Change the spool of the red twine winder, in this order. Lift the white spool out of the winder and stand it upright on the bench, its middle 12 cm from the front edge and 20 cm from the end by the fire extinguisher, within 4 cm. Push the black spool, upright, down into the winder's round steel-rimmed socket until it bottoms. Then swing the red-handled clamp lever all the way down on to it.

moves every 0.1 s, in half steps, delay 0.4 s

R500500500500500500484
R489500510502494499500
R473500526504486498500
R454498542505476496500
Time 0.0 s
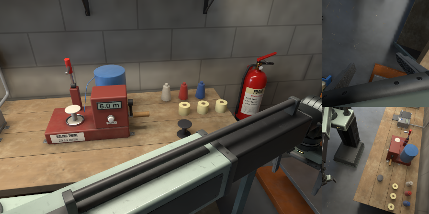C533 R601650379509600500436506576110e574583366

R438498556506468495500
R426496564508462494500
R420496569509458491500
R414494570509456491500
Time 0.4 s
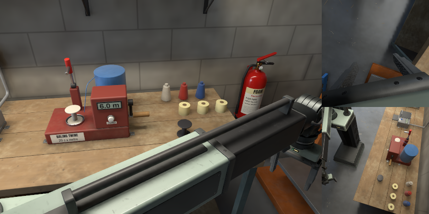C533 R597650383510599502430505572094e571583367

R413494568507456492500
R410494567506456490500
R410494567506456490500
R409492564506456488500
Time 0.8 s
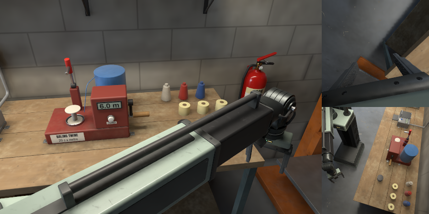C533 R581649397514598511413507549094e555583373

R408492562504454489500
R406492558504454489500
R405494557503454488500
R402494554503454488500
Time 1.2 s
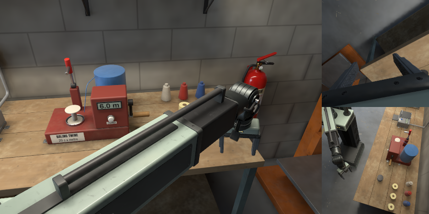C533 R562648411516597520403513519094e536583379

R401494552503454488500
R401492548502454486500
R397492545500454487500
R396494543500456487500
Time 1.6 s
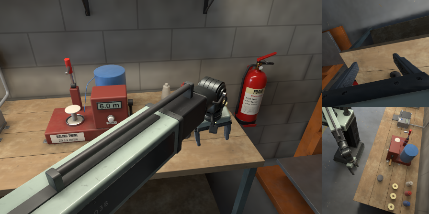C533 R541647424518594528404522485094e517583385

R396494539500454487500
R394494533499454485500
R392494530498454486500
R390496526498454486500
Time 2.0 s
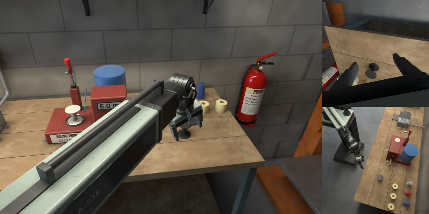C533 R520645434517592534417532455094e499583389

R392496521498456486500
R390498515498456486500
R389498509496456487500
R389498504496456487500
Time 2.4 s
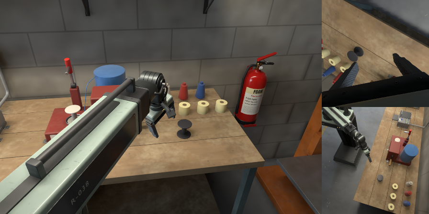C533 R497644441516591539441540430094e480583391

R390500502496456487500
R388500503496454487500
R389500504496454487500
R388498507497452484500
